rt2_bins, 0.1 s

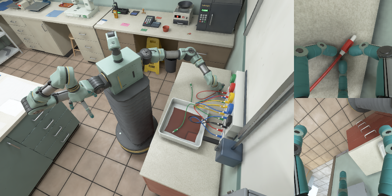R 218 -344 441, 0 0 -100, 57 82 0, 142, tips 0 -82 147, 71 41 147, -71 41 147. L 508 652 9, 17 52 -84, 26 79 55, 27, tips 0 21 133, 18 -11 132, -19 -11 132. Base. Camera 852 -349 1132, -51 33 -79, 63 77 -8

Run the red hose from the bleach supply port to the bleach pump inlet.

0 128 128 128 128 128 128 0 128 128 128 128 128 128 128 128 128 128 128 127 128 128 128 207 128 128 128 128 128 128 128 128 128 128 128 128
